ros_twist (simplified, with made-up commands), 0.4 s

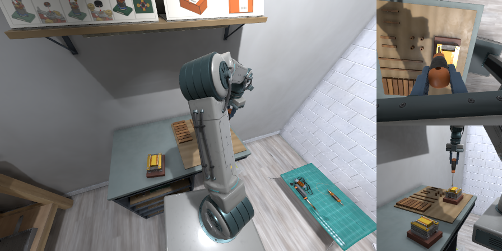R 497 -187 268, 0 0 -100, -95 -32 0, 31. Base. Camera 1 137 750, 67 -11 -73, -17 -99 0

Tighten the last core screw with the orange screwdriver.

twist: {linear: {x: 0.001, y: -0.001, z: 0.000}, angular: {x: -0.01, y: 0.00, z: -1.99}}
gripper: {position: 0.021}
cmd_vel: {linear: {x: 0.000, y: 0.000}, angular: {z: 0.000}}
